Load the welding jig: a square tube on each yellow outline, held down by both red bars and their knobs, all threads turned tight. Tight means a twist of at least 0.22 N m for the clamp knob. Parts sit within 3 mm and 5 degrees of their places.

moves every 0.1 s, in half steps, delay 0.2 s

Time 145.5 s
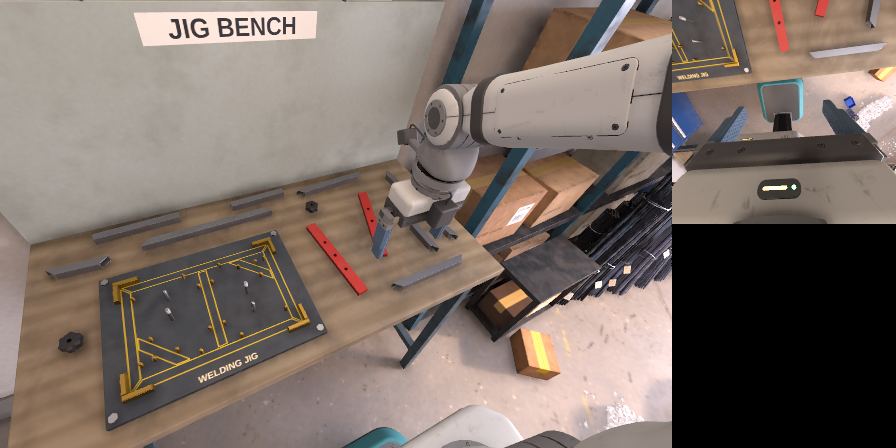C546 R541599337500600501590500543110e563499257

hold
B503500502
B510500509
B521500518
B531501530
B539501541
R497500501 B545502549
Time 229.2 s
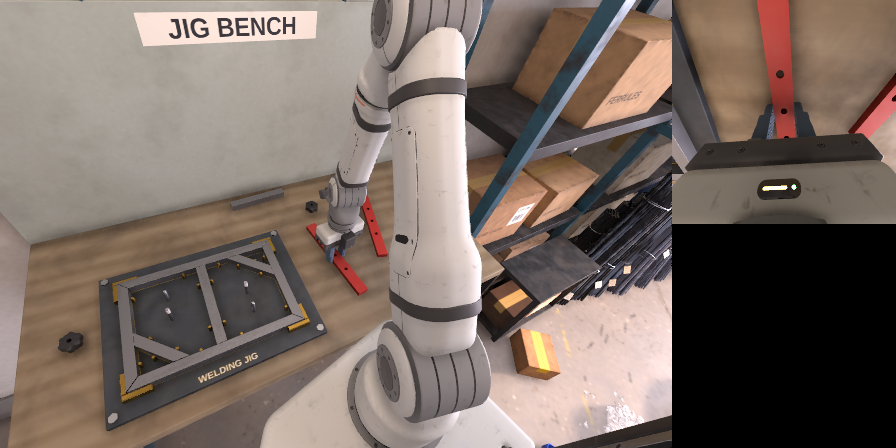C546 R518668380500600501583500555028e525522350

R471416479500502500500
R446424466500504500500
R424446452500504500500
R409472445500506500500
R404490442499506502500
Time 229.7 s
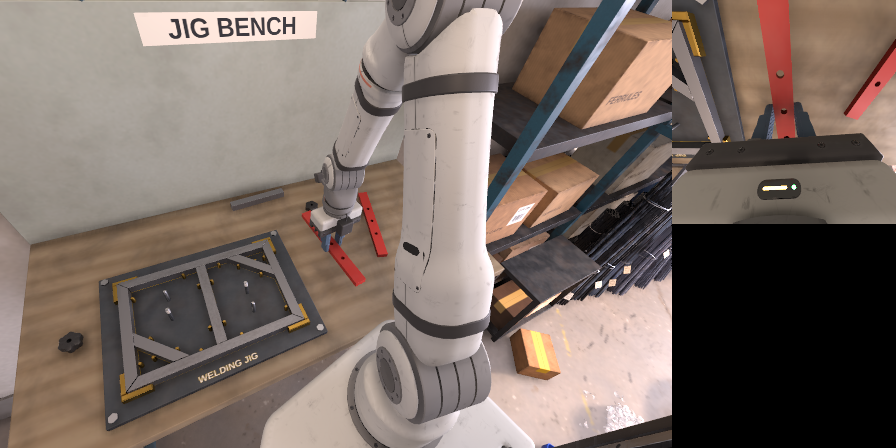C546 R512652376500600501584499554028e525511334

R403498441499506502500
R403500441499506502500
R403498441500506500500
R404498442499506502500
R413500447499506502500
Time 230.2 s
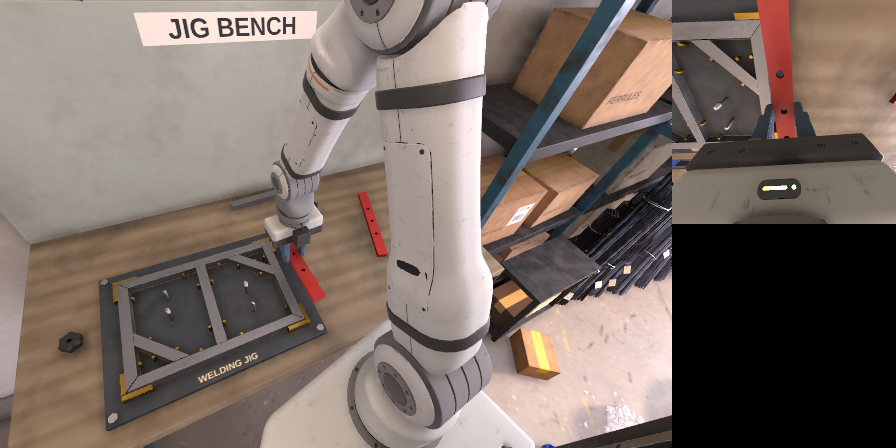C546 R491648363500600501586499550028e515509324

R423500454499506502500
R443500466
R463500476
R481508488
R493514496
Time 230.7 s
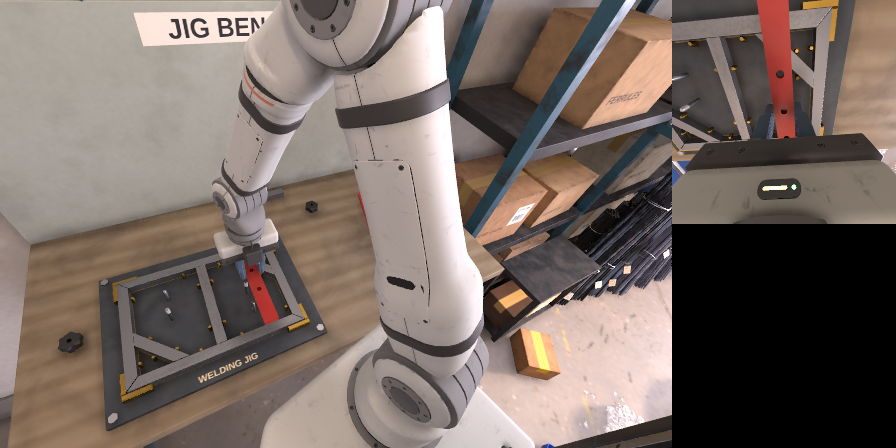C546 R469648349500600501589500546028e505510317

R500516500
R502512501500502500500
R500508500
R500506500
hold
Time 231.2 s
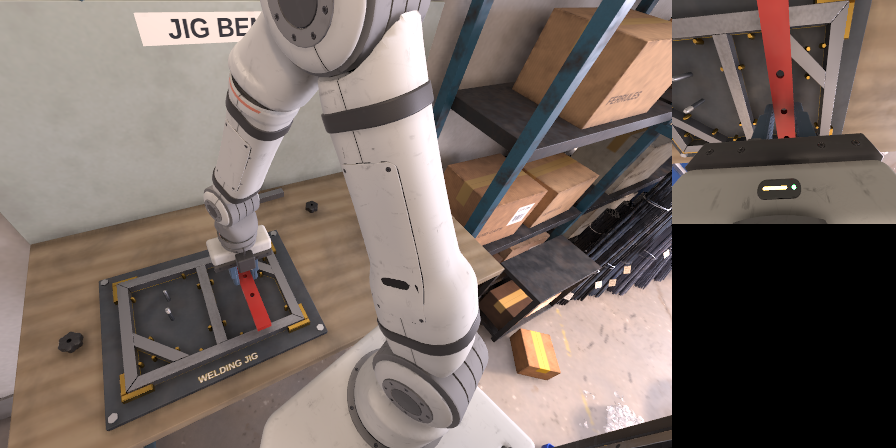C546 R466651348500600500589500546028e502512319

hold
hold
R500504500
R500510500
R500514500
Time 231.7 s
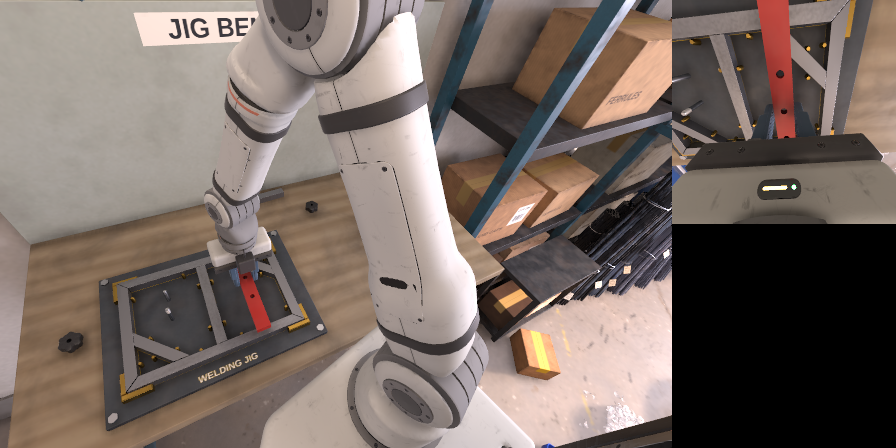C546 R466652348500600500589500545028e501512319

R500514500
R500514500
R500516500
R500518500
R500518500
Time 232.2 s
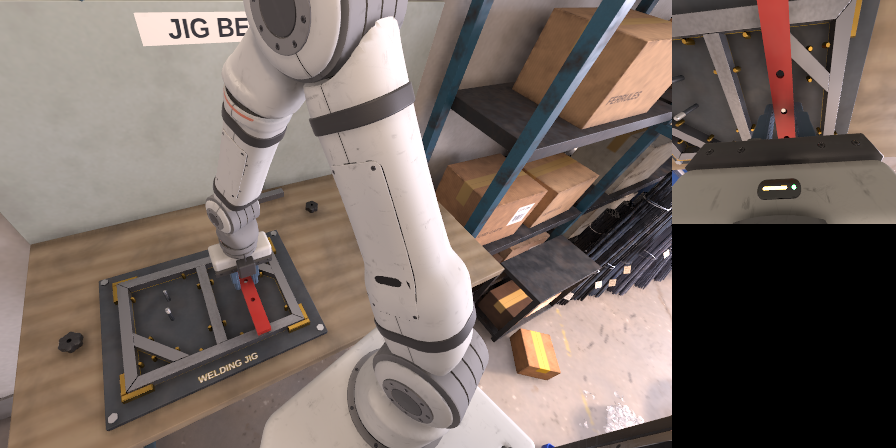C546 R466656348500600500589500545028e499514321

R500516500
R500512500
hold
hold
R500500500500500500510
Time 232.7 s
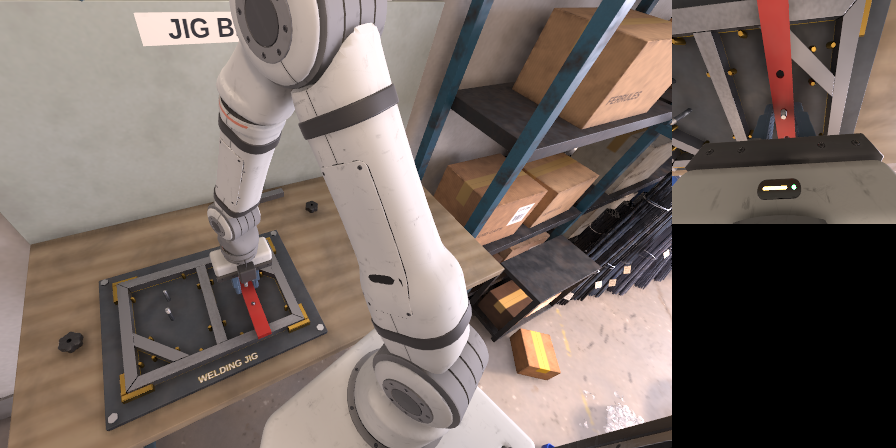C546 R466660348500600500589500545028e496517324

R500498500
hold
hold
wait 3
R500476500
R505454503
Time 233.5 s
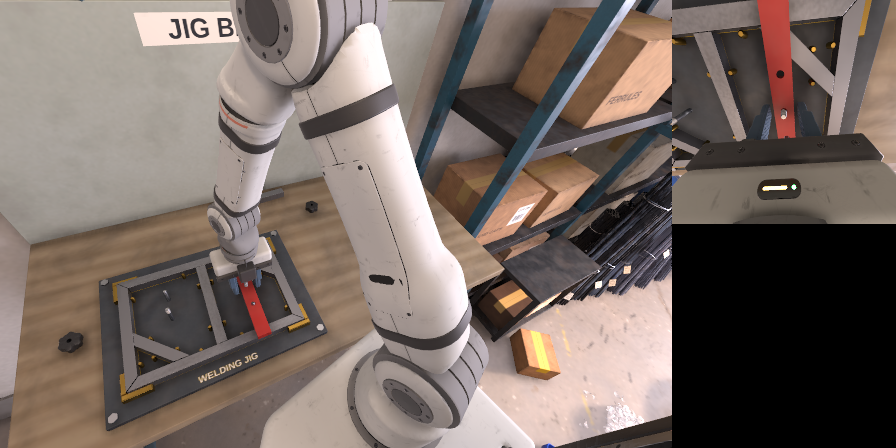C546 R466660348500600500589500545038e496517324

R523440519500502500500
R549446538500504500508
R570464561500508500500
R586482571500510500500
R591496574498512499500
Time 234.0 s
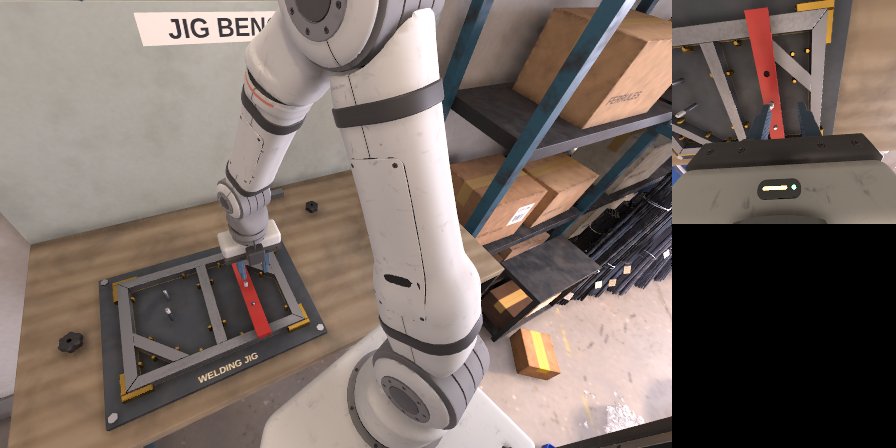C546 R471650352500600501590500544038e505511320

R591500577500512500500
R593500578501510498500
R593500578501510498500
R593502578501510498500
R593502578501510498500
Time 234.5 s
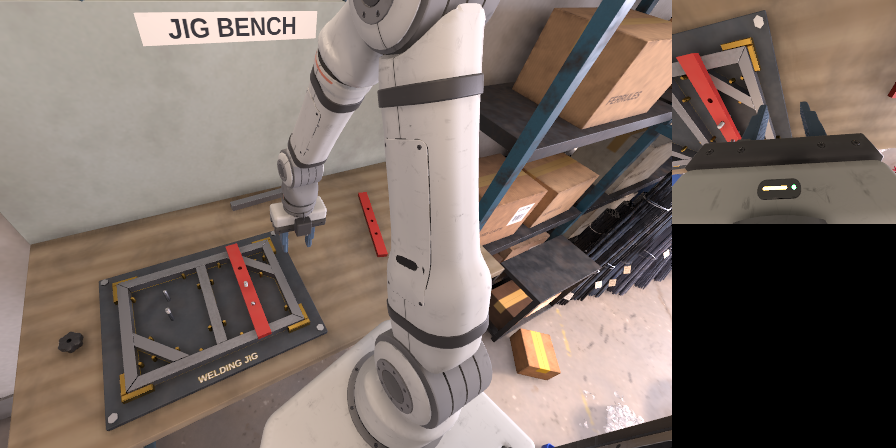C546 R495648372499600500594501535046e517510328

R592500579501510498500
R590500578501510498500
R593502578501512498500
R593502578501512498500
R593506578501510498500
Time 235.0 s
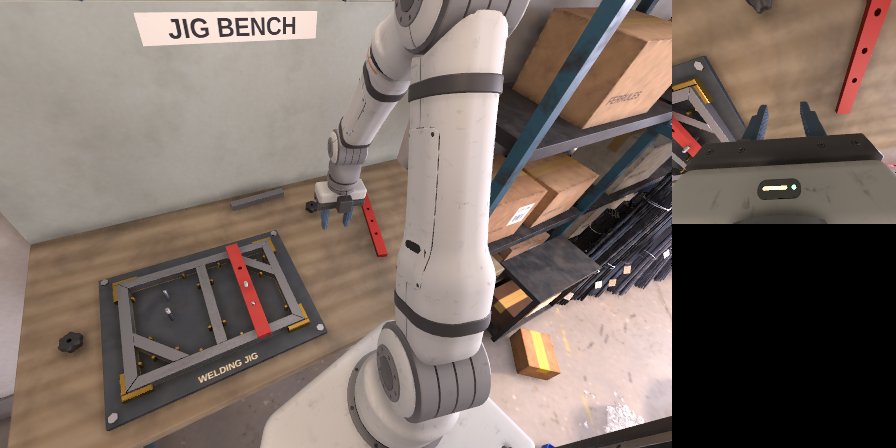C546 R518648391500600500596500527046e528513337

R588510577500510500500
R583520571500510500500
R572528562501508498500
R552534542501506498500
R529532525
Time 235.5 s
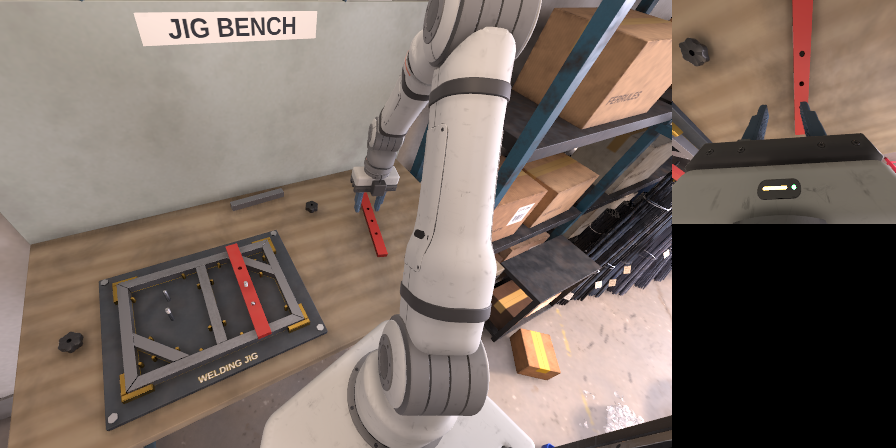C546 R540650410499600500598501517046e539520349

R512520510
hold
hold
hold
R503516499
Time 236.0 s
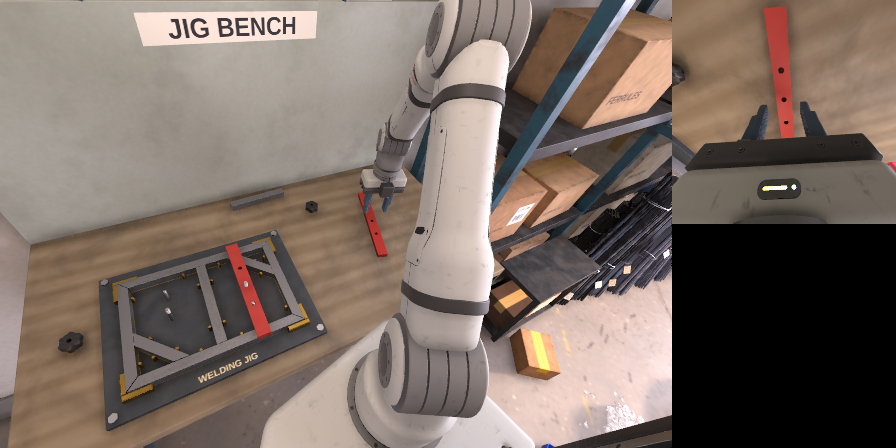C546 R546656415500600500599500516046e543525355

R504532500
R506548499
R503550499
R501542498
R500530500
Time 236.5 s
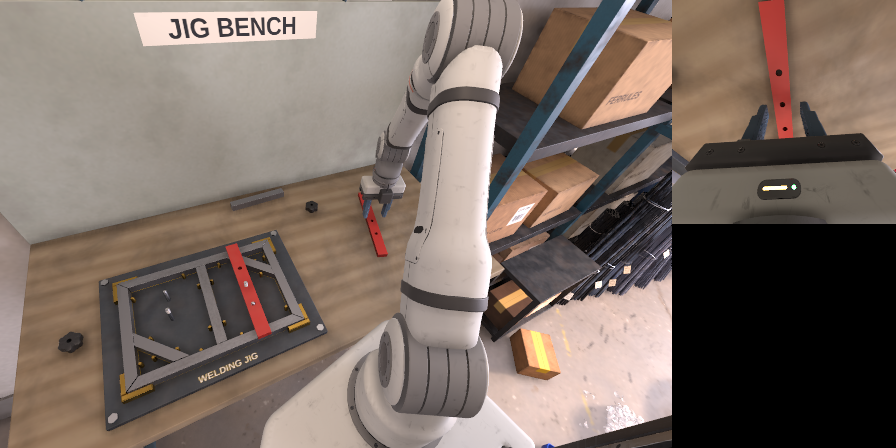C546 R547662414500600500599500516046e544528358

hold
R500506500
hold
hold
hold
R500498500500500500460
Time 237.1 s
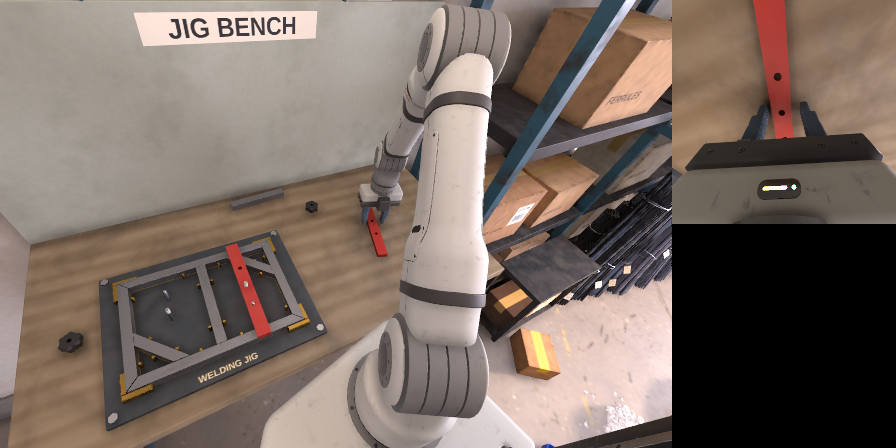C546 R547668414500600501599500516046e544532362

R500498500500500500460
R500500500500500500460
R500500500500500500460
R500500500500500500466
hold
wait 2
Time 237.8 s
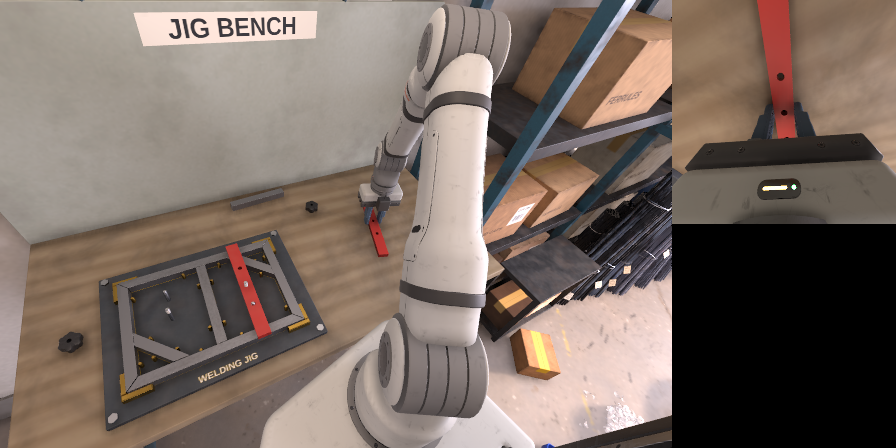C546 R546668415500600501599500516028e544532362

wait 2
R500478500
R498452499
R486424489500498500500
R470412476500496500500
R445424460500496500500
R424448445500494500500
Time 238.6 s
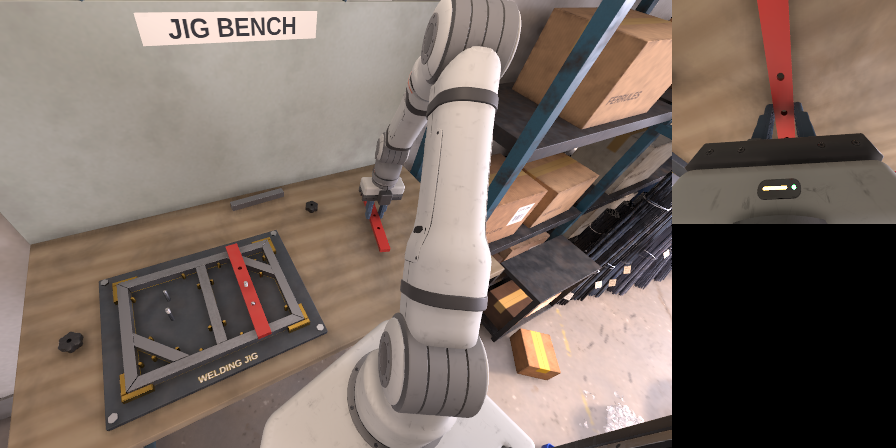C546 R546660414500600501599500516028e543527357

R411474434500494500500
R408490432500492500500
R408498432499492502500
R406500431499492502500
R406498431499494502500
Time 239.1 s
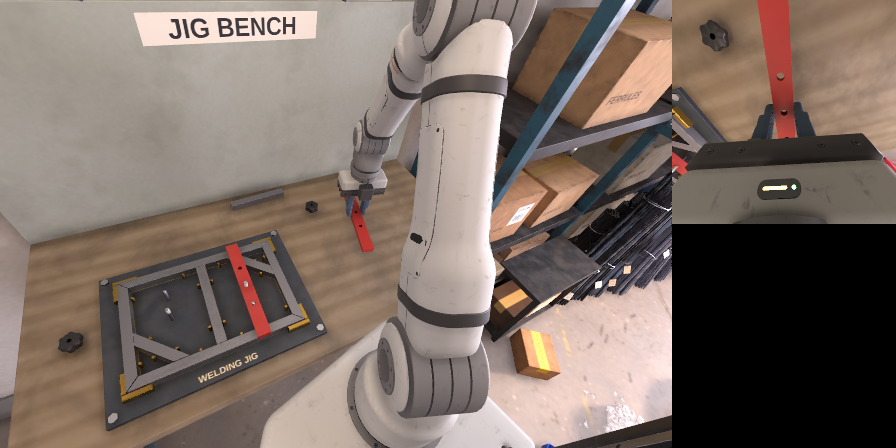C546 R527648401501600501598499521028e534516344

R406498431500494500500
R406498431500492500500
R406498431499492502500
R406498431499492502500
R408498432497492501500
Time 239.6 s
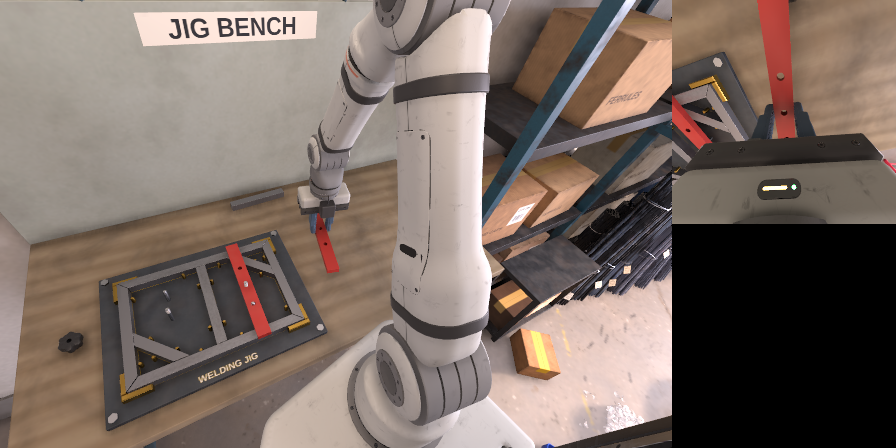C546 R504648383500600501596499527028e522512335

R405498433498492499500
R405498433500494500500
R406498431499494502500
R406498431499492502500
R405500433499492502500
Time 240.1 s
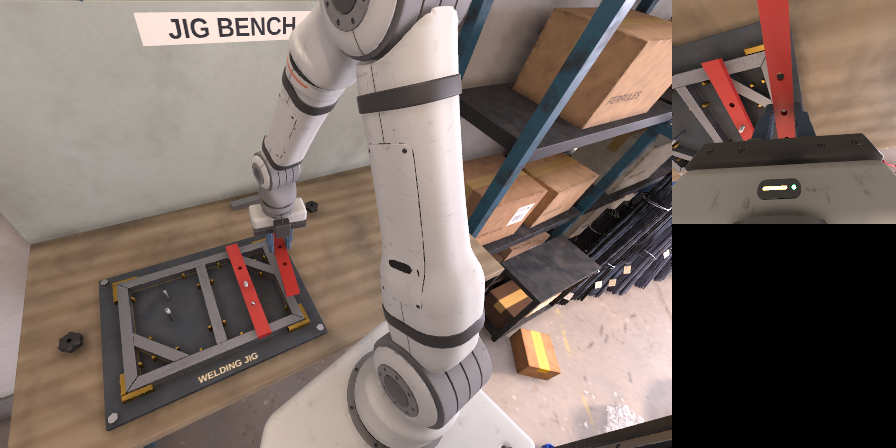C546 R480648366501600501594499533028e511511326

R405500433500492500500
R405500433499492502500
R405498433499492502500
R405498433499494502500
R405498433500494500500
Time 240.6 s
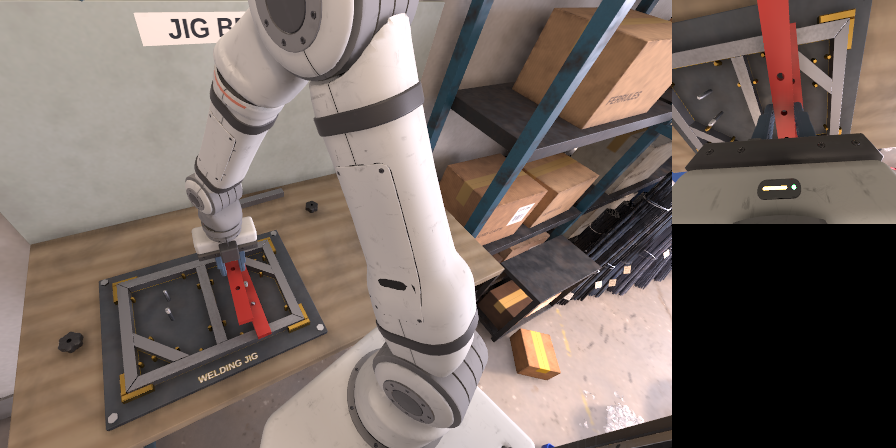C546 R457648349500600501592500539028e499513318

R413500440500494500500
R424500447499494502500
R444500462499496502500
R462500474499496502500
R481506485
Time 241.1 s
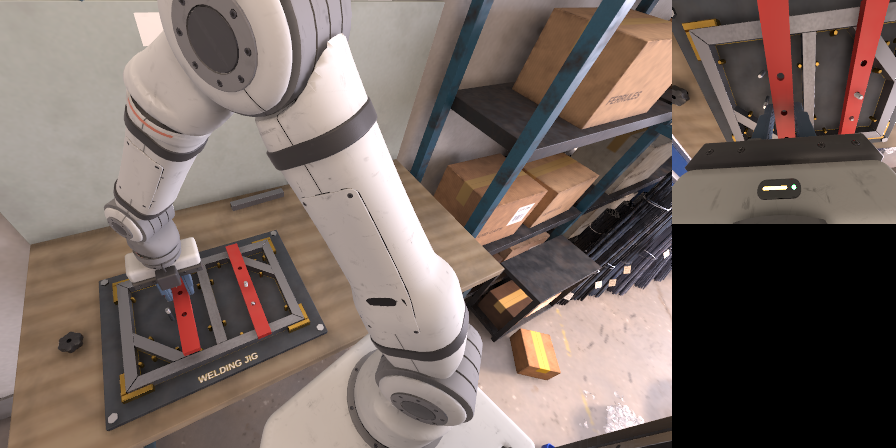C546 R435648333500600500590500544028e488516310

R493512496
R500514500
R502512501
R502508501
R500504500
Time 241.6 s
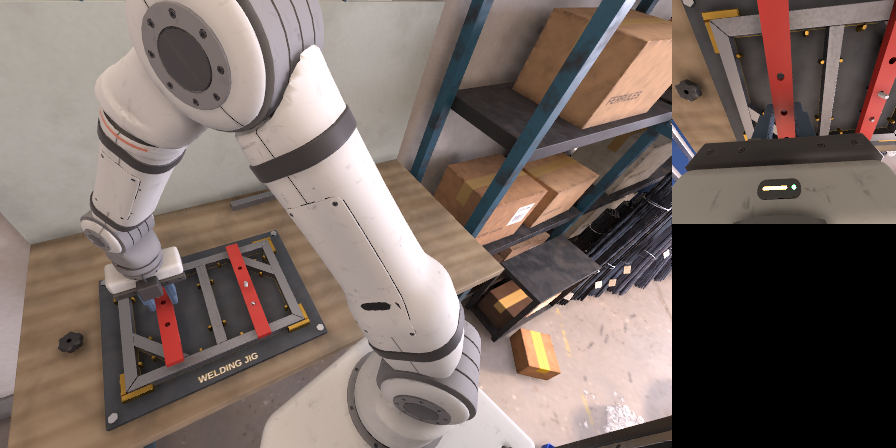C546 R430650330499600500589501546028e484519309

R500502500
hold
hold
hold
R500504500
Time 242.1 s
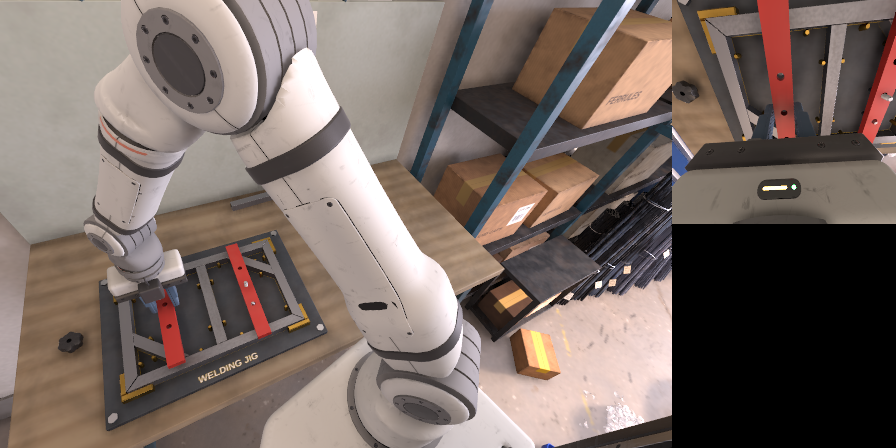C546 R430652330499600500589501545028e483519309

R500510500
R500514500
R500512500
R501514498
R501516498
R500518500
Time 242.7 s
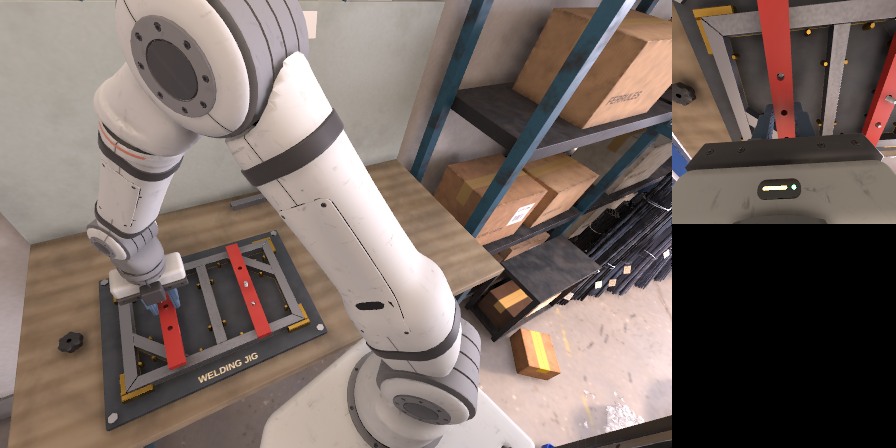C546 R430654330499600500589501545028e482521310

R500518500
R500516500
R500512500
R500506500
hold
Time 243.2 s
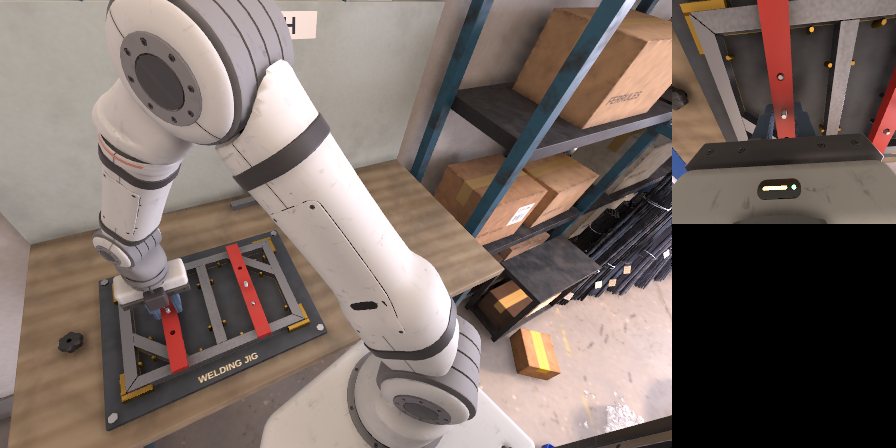C546 R430659330499600500589501545028e479523311

hold
R500500500500500500510
R500498500
hold
hold
hold
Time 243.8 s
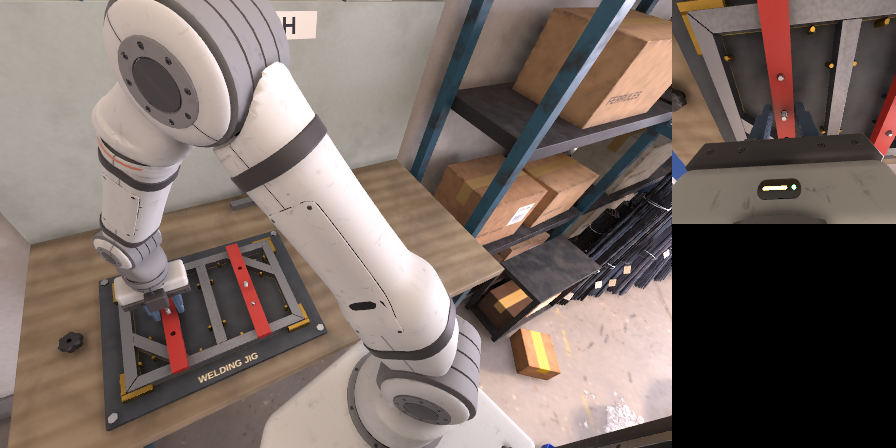C546 R430660330499600500589501545037e478524311

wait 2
R500478500
R498456499
R483444494500490500500
R464448486500480500517
R443466478501470498500
R433482474500464500500
